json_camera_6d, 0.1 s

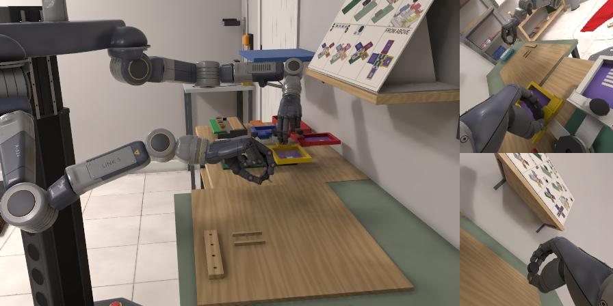R 76 47 1012, 71 70 13, 71 -70 -11, 18, tips 15 28 124, 24 62 125, 7 62 125, -10 43 56, -22 42 51. L 179 -50 1481, 1 95 30, 22 -29 93, 19, tips 15 -30 124, 24 -64 125, 6 -64 125, -10 -42 56, -22 -41 51. Base. Camera 517, -2 -95 -31
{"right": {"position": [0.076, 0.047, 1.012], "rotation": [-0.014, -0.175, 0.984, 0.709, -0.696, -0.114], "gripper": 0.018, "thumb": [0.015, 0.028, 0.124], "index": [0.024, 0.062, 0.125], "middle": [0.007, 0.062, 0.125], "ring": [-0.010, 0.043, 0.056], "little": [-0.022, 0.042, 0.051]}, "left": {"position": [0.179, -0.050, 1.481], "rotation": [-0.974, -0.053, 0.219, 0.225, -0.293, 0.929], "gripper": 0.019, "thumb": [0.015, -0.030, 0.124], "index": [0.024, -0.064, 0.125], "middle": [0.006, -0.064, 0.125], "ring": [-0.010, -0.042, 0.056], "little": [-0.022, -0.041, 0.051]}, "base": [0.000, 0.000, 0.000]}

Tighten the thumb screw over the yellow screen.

{"right": {"position": [0.076, 0.047, 1.012], "rotation": [-0.014, -0.176, 0.984, 0.708, -0.696, -0.114], "gripper": 0.003, "thumb": [0.017, 0.040, 0.121], "index": [0.023, 0.056, 0.123], "middle": [0.007, 0.057, 0.123], "ring": [-0.011, 0.043, 0.056], "little": [-0.022, 0.042, 0.051]}, "left": {"position": [0.180, -0.050, 1.481], "rotation": [-0.970, -0.061, 0.234, 0.241, -0.300, 0.923], "gripper": 0.021, "thumb": [0.015, -0.029, 0.124], "index": [0.024, -0.066, 0.125], "middle": [0.006, -0.066, 0.125], "ring": [-0.010, -0.042, 0.057], "little": [-0.022, -0.040, 0.052]}, "base": [0.000, 0.000, 0.000]}
